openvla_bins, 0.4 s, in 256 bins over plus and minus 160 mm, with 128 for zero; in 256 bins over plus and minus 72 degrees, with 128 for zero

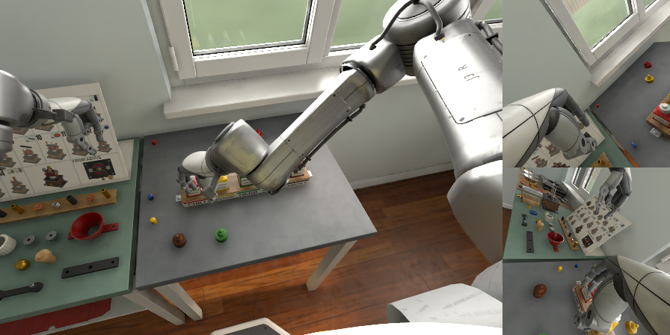R -127 64 612, -3 67 75, -84 -42 34, 47, tips 13 19 134, 25 84 135, 7 81 136, -11 43 72. L -358 -57 566, 0 63 78, 2 78 -63, 13, tips 15 -30 134, 16 -71 135, 7 -47 80, -11 -44 71. Base. Head -13 51. Camera 657, 0 -63 -78

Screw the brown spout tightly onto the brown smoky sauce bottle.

91 174 121 133 104 95 103 128 131 128 128 127 128 128 126 128 127 128 128 127 128 128 128 128 128 31 128 128 128 128 128 128 128 128 128 128 128 128 128 128 128 128 128
